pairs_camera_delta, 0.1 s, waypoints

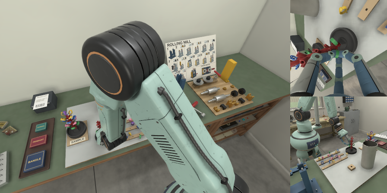R -218 204 717, -42 24 88, 22 96 -15, 0, tips 0 -11 146, 5 1 145, -6 5 147. Base. Camera 736, 0 -68 -73

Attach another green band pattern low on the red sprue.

position x=+1 y=+1 z=-1 rotation rx=+0.2 ry=+0.6 rz=+0.4 grip=+13 thumb thumb_x=+0 thumb_y=-4 thumb_z=+0 index index_x=+8 index_y=+7 index_z=+1 middle middle_x=-7 middle_y=+2 middle_z=+0 | base forward=+0 left=+0 turn_left=+0.0
